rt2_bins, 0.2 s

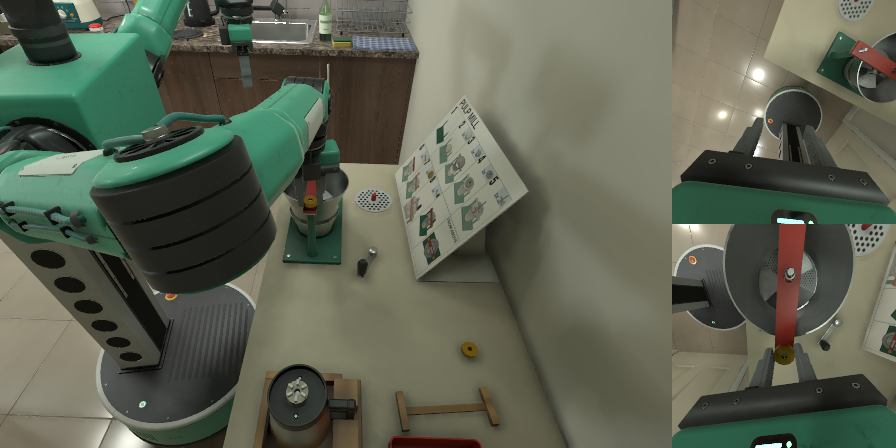R 477 -125 181, 0 1 -100, 100 8 0, 29. L 349 204 311, -1 -1 -100, 11 -99 1, 60. Base. Camera 449 -674 624, 11 72 -68, 99 -13 2

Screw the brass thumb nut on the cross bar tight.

0 128 128 128 128 128 43 255 128 128 128 128 128 128 116 128 128 128
